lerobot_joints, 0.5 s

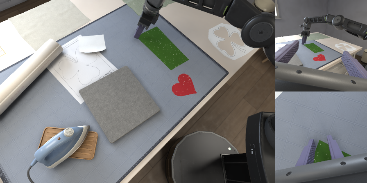R joints 37 57 14 31 -26 68 163, 636 -592 27, 24 -6 -97, -23 -97 0, 32. L joints -86 -47 -85 131 26 48 67, 389 49 269, 8 -99 -7, -98 -7 -18, 110. Torso joints 595. Camera 672 -9 637, -7 -41 -91, -99 -5 10
{"right_j1.pos": 37.3, "right_j2.pos": 57.3, "right_j3.pos": 14.4, "right_j4.pos": 31.3, "right_j5.pos": -25.6, "right_j6.pos": 68.4, "right_j7.pos": 163.2, "right_grip.pos": 29, "left_j1.pos": -86.4, "left_j2.pos": -46.6, "left_j3.pos": -84.5, "left_j4.pos": 131.5, "left_j5.pos": 26.2, "left_j6.pos": 48.1, "left_j7.pos": 66.8, "left_grip.pos": 100, "t1.pos": 595.0}

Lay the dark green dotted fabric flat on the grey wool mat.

{"right_j1.pos": 38.3, "right_j2.pos": 56.1, "right_j3.pos": 14.4, "right_j4.pos": 35.3, "right_j5.pos": -25.3, "right_j6.pos": 65.2, "right_j7.pos": 163.6, "right_grip.pos": 29, "left_j1.pos": -86.5, "left_j2.pos": -46.6, "left_j3.pos": -84.6, "left_j4.pos": 131.4, "left_j5.pos": 26.2, "left_j6.pos": 48.1, "left_j7.pos": 66.8, "left_grip.pos": 100, "t1.pos": 595.0}
